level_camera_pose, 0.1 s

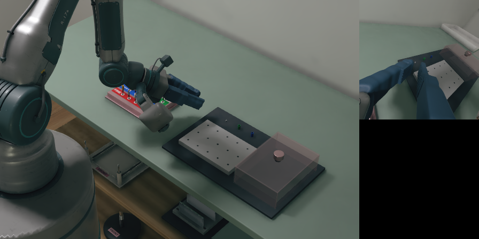R 57 993 1253, 87 49 7, 11 -4 -99, 15. Camera 1081, 1 64 77, 100 -1 0
R514748563587549507511496401015

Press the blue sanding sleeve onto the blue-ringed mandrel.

R527750559587549503506495400015
